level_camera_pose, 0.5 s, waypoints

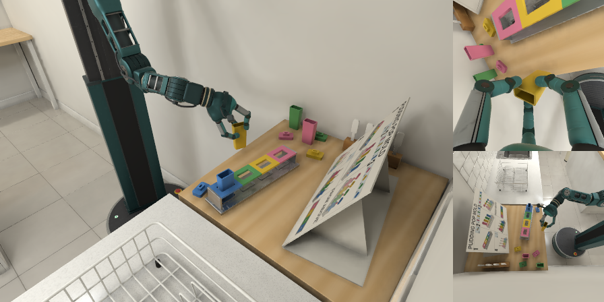R 18 527 852, 49 85 20, -87 46 19, 30, tips 0 -22 151, 19 11 151, -23 13 152. Base. Camera 1549, -3 59 81, 100 5 0
R505632463549585520413546519030t500500500i500500500m500500500 B500500500

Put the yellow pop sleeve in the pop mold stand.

R457626449550585517414546523016t500504498i494496498m511493496
